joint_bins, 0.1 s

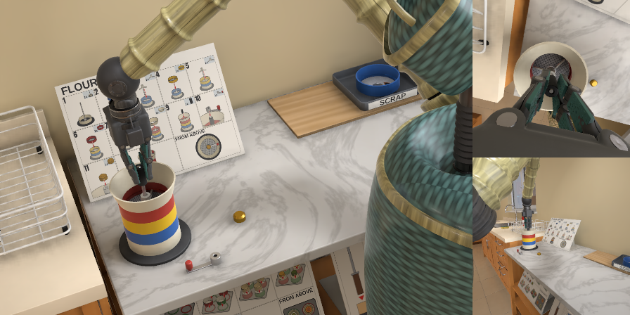R joints 136 7 30 93 -32 -53 73, 780 -26 210, 0 -1 -100, -55 -83 0, 17. Torso joints 627. Camera -258 927 1208, 51 -63 -58, -82 -56 -11

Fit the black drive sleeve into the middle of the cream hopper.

126 127 127 128 128 130 128 28 128
